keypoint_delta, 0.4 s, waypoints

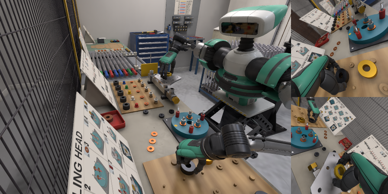R 134 324 847, 0 100 -1, -70 0 -71, 39, tips 16 19 124, 24 73 125, 6 74 125, -10 43 55, -22 42 51. L 153 457 353, 0 100 -1, 69 0 -73, 28, tips 15 -17 124, 14 -75 125, 6 -44 66, -10 -40 59, -21 -40 54. Base. Camera 480, 1 48 88, 100 -1 0

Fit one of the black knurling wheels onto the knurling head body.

R500499500490499489511500511t502532490i498484496m499484494r500500500l500500500 L501468502489500510510500488t501479496i503521495m500500497r500499498l500499498 B500500500
